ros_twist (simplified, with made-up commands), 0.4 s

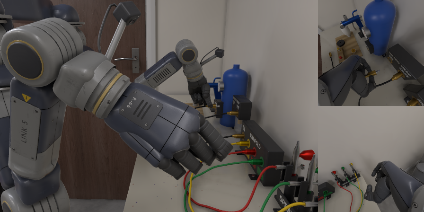R 483 -351 1021, 52 48 -71, 68 -73 0, 16, tips 17 25 106, 17 69 107, 6 43 74, -10 40 66, -21 40 59. L 594 202 903, 33 -32 -89, -15 -95 28, 2, tips 18 -34 105, 19 -58 108, 7 -45 62, -11 -43 55, -22 -42 50. Base. Camera 434 -664 1179, -3 96 -29, 100 4 0

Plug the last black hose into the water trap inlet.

right_twist: {linear: {x: 0.000, y: 0.000, z: 0.000}, angular: {x: 0.00, y: 0.00, z: 0.00}}
right_gripper: {position: 0.017}
right_thumb: {thumb_x: 0.000, thumb_y: 0.000, thumb_z: 0.000}
right_index: {index_x: 0.000, index_y: 0.000, index_z: 0.000}
right_middle: {middle_x: 0.000, middle_y: 0.000, middle_z: 0.000}
right_ring: {ring_x: 0.000, ring_y: 0.000, ring_z: 0.000}
right_little: {little_x: 0.000, little_y: 0.000, little_z: 0.000}
left_twist: {linear: {x: 0.047, y: 0.013, z: -0.025}, angular: {x: -0.05, y: 0.07, z: 0.39}}
left_gripper: {position: 0.000}
left_thumb: {thumb_x: 0.000, thumb_y: 0.000, thumb_z: 0.000}
left_index: {index_x: 0.000, index_y: 0.000, index_z: 0.000}
left_middle: {middle_x: 0.000, middle_y: 0.000, middle_z: 0.000}
left_ring: {ring_x: 0.000, ring_y: 0.000, ring_z: 0.000}
left_little: {little_x: 0.000, little_y: 0.000, little_z: 0.000}
cmd_vel: {linear: {x: 0.000, y: 0.000}, angular: {z: 0.000}}
